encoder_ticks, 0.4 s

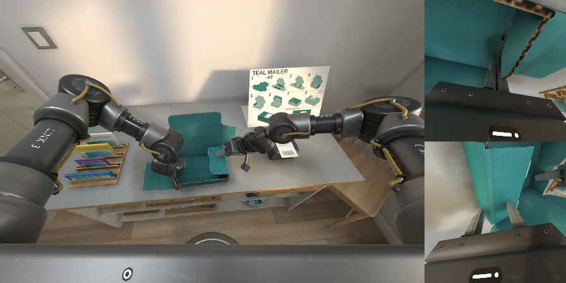R joints 79 31 -109 109 -29 -18 -40, 500 -51 78, 23 57 -79, -31 81 49, 50. L joints 85 13 -127 117 -69 -47 24, 473 167 32, 48 7 -87, -14 99 0, 2. Torso joints 776. Base. Head 0 53. Camera 121 -1 664, 61 0 -79, 0 -100 0
2948,2399,804,3285,1713,1840,1590,50,3021,2198,605,3376,1258,1508,2325,2,776,0,0,2048,2049,2647

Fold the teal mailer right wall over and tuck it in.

2981,2260,770,3290,1532,1639,1788,50,3015,2209,610,3359,1285,1524,2280,0,775,0,0,2048,2049,2647
